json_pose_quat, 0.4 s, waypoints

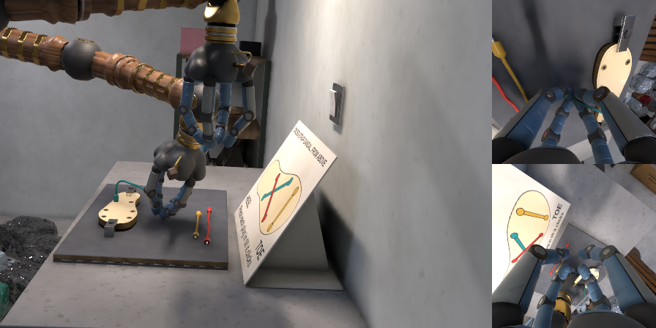R 886 -212 271, 0 0 -100, -97 26 0, 30, tips 0 -25 179, 25 0 179, 0 25 179, -25 0 179. L 769 -5 51, -31 17 -94, -76 -64 13, 7, tips 0 13 179, 14 0 180, 0 -14 180, -13 0 180. Camera 886 -1251 468, 6 97 -23, 100 -4 7
{"right": {"position": [0.886, -0.212, 0.271], "rotation": [0.002, -0.609, 0.793, 0.000], "gripper": 0.030, "thumb": [0.000, -0.025, 0.179], "index": [0.025, 0.000, 0.179], "middle": [0.000, 0.025, 0.179], "ring": [-0.025, 0.000, 0.179]}, "left": {"position": [0.769, -0.005, 0.051], "rotation": [0.009, -0.888, 0.424, 0.177], "gripper": 0.007, "thumb": [0.000, 0.013, 0.179], "index": [0.014, 0.000, 0.180], "middle": [0.000, -0.014, 0.180], "ring": [-0.013, 0.000, 0.180]}}

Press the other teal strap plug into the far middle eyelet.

{"right": {"position": [0.885, -0.211, 0.271], "rotation": [0.001, -0.609, 0.793, 0.000], "thumb": [0.000, -0.024, 0.178], "index": [0.025, 0.000, 0.178]}, "left": {"position": [0.740, -0.004, 0.082], "rotation": [-0.002, -0.844, 0.513, 0.159], "gripper": 0.000, "thumb": [0.000, 0.004, 0.174], "index": [0.000, 0.000, 0.172], "middle": [0.000, 0.001, 0.172], "ring": [0.002, 0.000, 0.172]}}
